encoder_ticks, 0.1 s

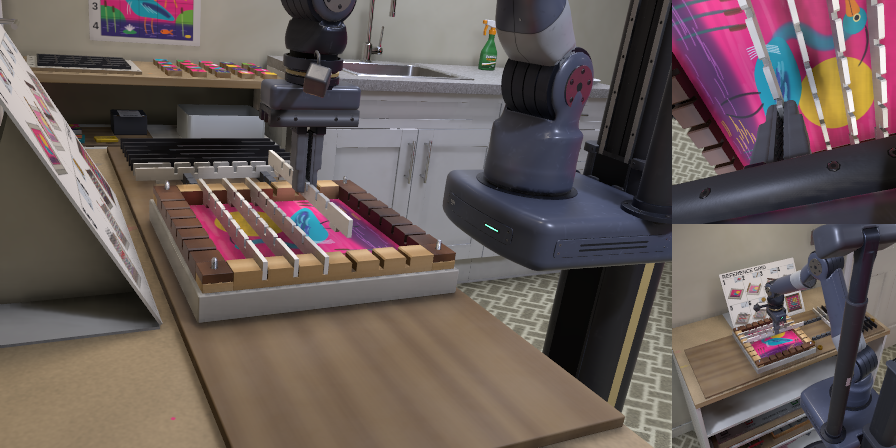R joints -16 36 88 0 57 -76, 492 126 106, -1 -1 -100, 100 4 -1, 4. Torso joints 534. Base. Camera 740 858 329, -35 -87 -34, -94 34 9
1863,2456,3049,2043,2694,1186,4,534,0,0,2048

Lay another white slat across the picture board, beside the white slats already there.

1848,2465,3053,2047,2678,1182,0,534,0,0,2048
